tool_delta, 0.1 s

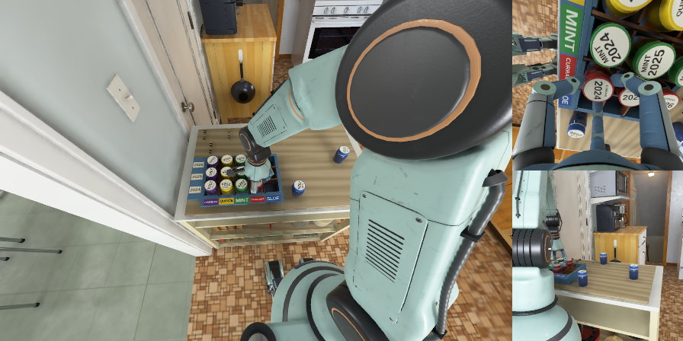R 4 582 310, 0 100 -1, 20 1 98, 41, tips 0 -28 146, 25 15 146, -24 14 146. Base. Head -4 58. Camera 684, 0 85 53, 100 0 0

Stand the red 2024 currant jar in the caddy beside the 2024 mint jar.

R500500506500500500485t500521491i474484486m526485486 E500499
